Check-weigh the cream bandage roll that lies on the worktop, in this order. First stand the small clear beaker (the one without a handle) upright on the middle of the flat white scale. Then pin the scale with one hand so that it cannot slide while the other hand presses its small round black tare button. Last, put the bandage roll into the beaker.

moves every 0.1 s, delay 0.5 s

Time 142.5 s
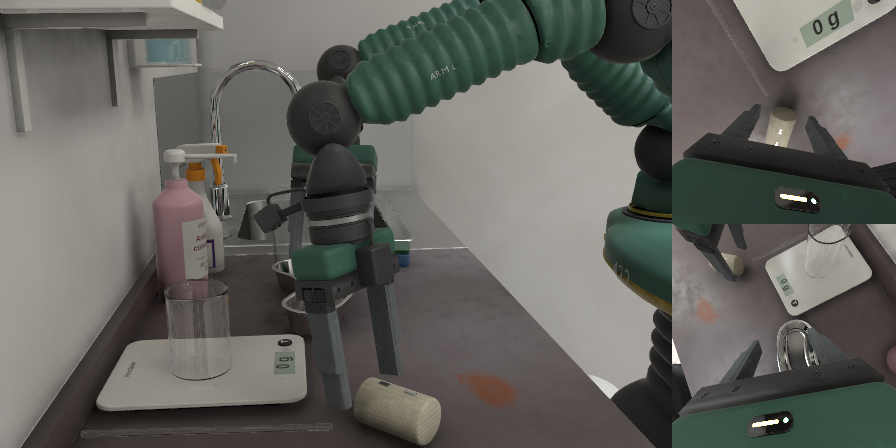C514 R493566461491589455402500519080e575487501 L503584402514598489562500578078e568492417

hold
L502498501500500500492
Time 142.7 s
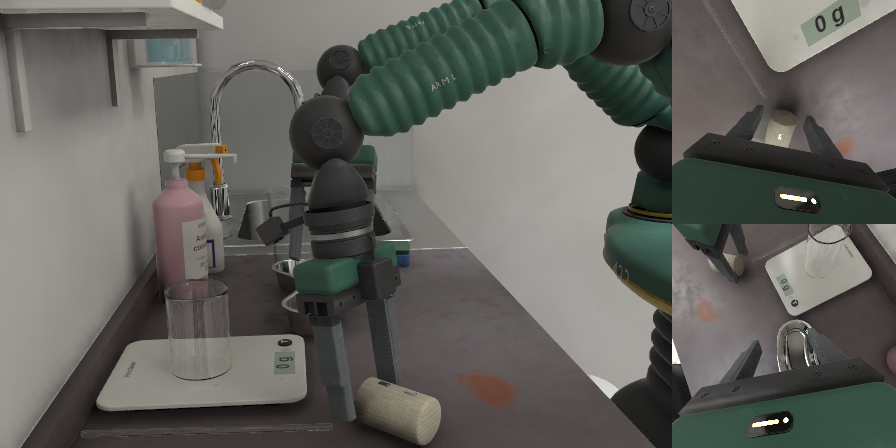C514 R493566461491589455402500519080e575487501 L503586402514598489562500578056e568492417

L501495501
L499489502
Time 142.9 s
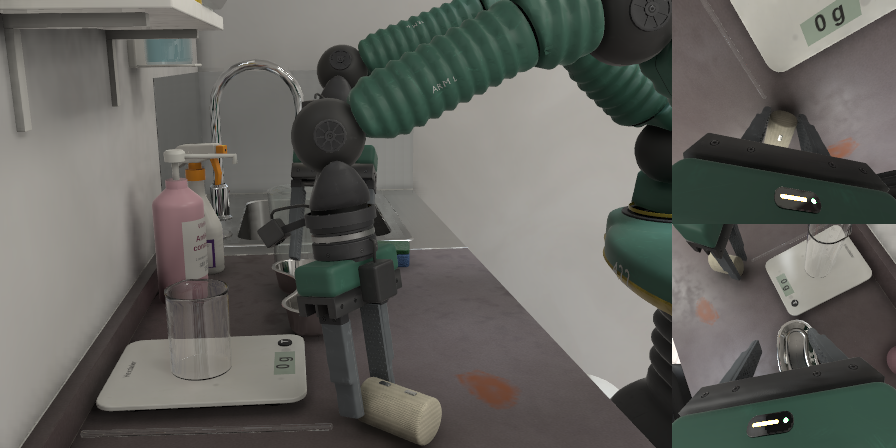C514 R493566461491589455402500519080e575487501 L503586402513598489562500578045e568492417

L497482502
L496475503
L496473503
L497478502
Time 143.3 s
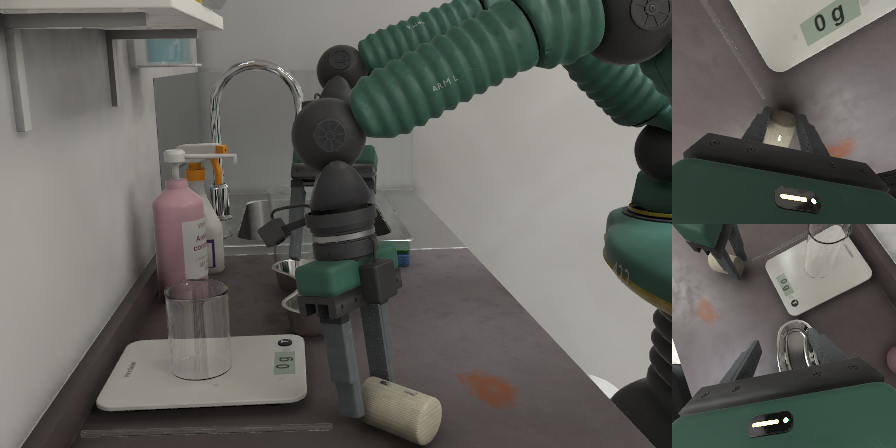C514 R493566461491589455402500519080e575487501 L503586402513598489562500578045e568492417

L498486502
L500494501
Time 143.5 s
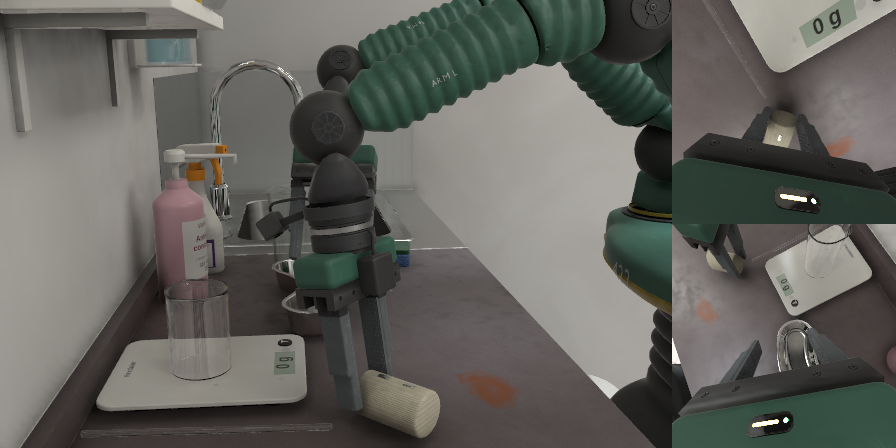C514 R493566461491589455402500519080e575487501 L502583402513598489562500578045e568491417

hold
hold
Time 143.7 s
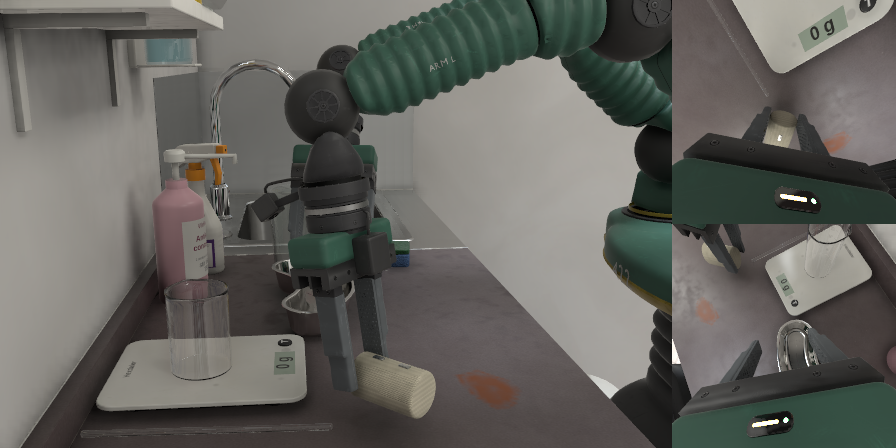C514 R493566461491589455402500519080e575487501 L501577403513599489562500578045e568491417

hold
L498492502502499502500
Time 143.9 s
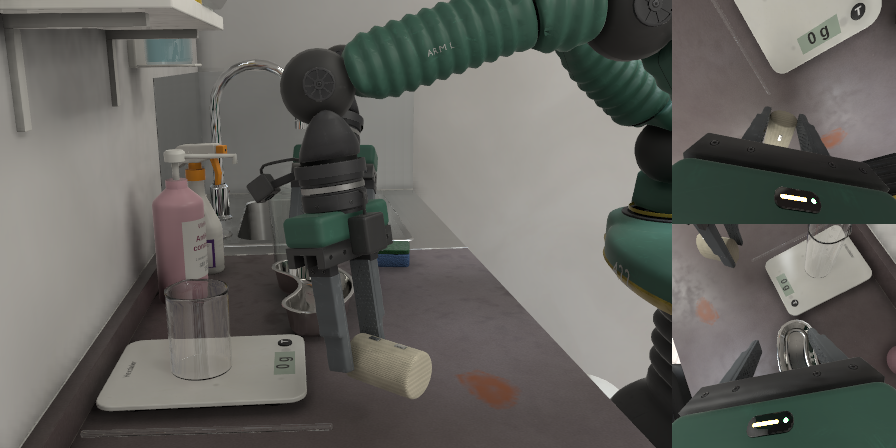C514 R493566461491589455402500519080e575487501 L500574403513599489562500578045e568491417

L494485505505497506500
L489475509508495511500
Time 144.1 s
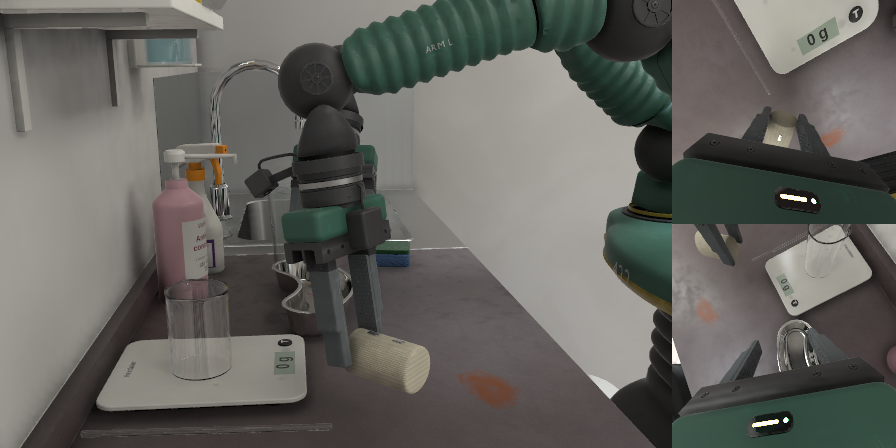C514 R493566461491589455402500519080e575487501 L500574403513598489562500578045e568491417

L484466511510493515500
L479457513512491518500
L476453515513490521500
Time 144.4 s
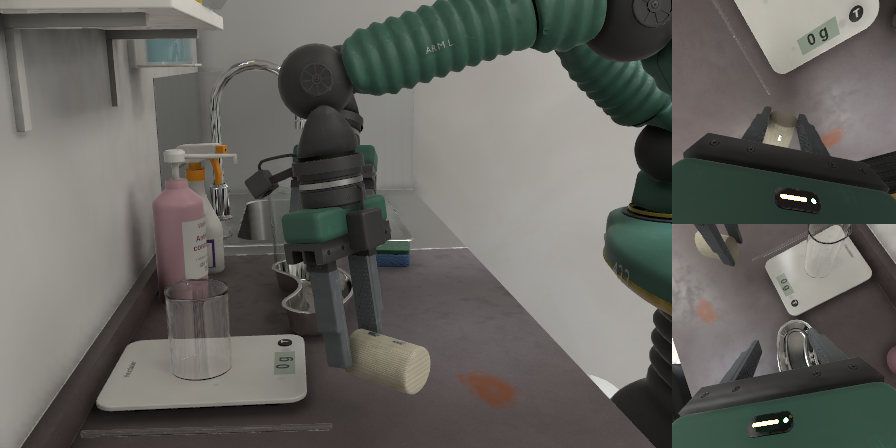C514 R493566461491589455402500519080e575487501 L500574403513599489562500579045e568491417

L474452514513489523500
L474454514512489523500
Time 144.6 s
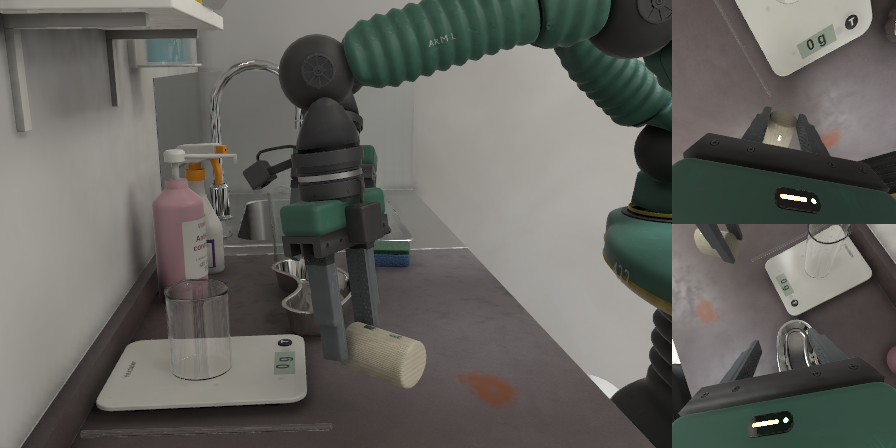C514 R493566461492589455402500519080e575487501 L498570404508599494560500580045e571487415

L474461514511489524500
L474469514510489525500
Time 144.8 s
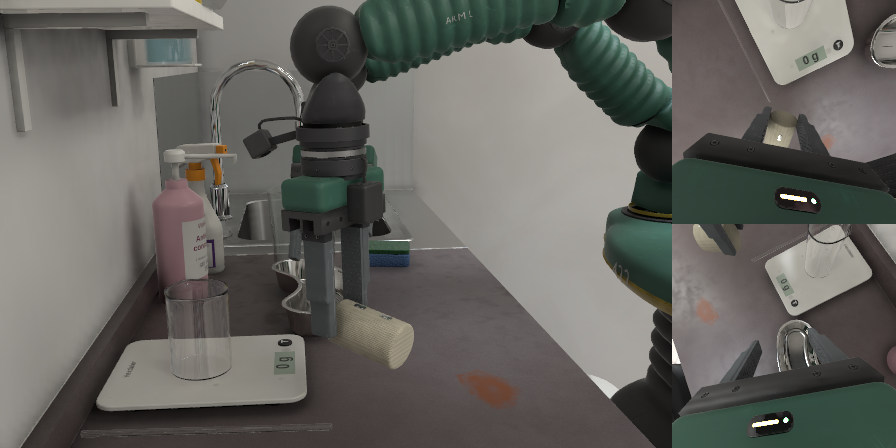C514 R493566461492589455402500519080e575487501 L494562407496600502555500584045e576483414

L474477514510490525500
L474485513509490525500
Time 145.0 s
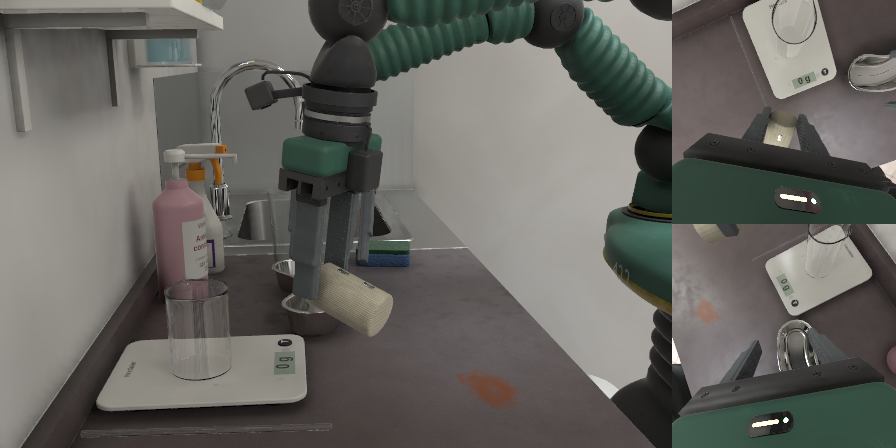C514 R493566461492589455402500519080e575487501 L488553410480597511548500588045e582477412

L475495512507489526500
L477502511505490525500
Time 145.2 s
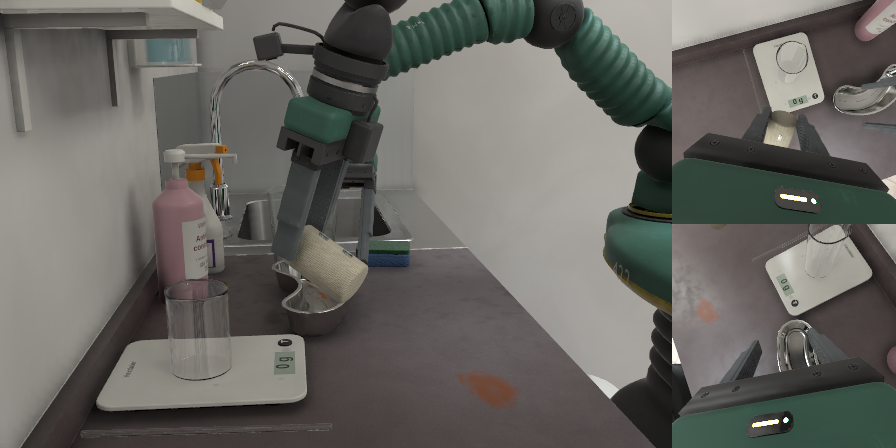C514 R493566461492589455402500519080e575487501 L483543413463591516541500591045e587473412

L483509507503492519500
L489509503502493513500
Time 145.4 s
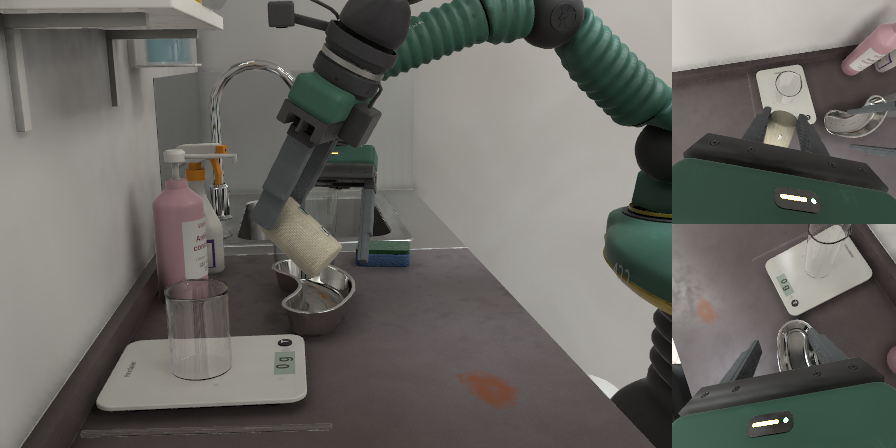C514 R493566461492589455402500519080e575487501 L477538416445582519533500594045e592470412

L492505503501495511500
L492500503501496511500e486525454
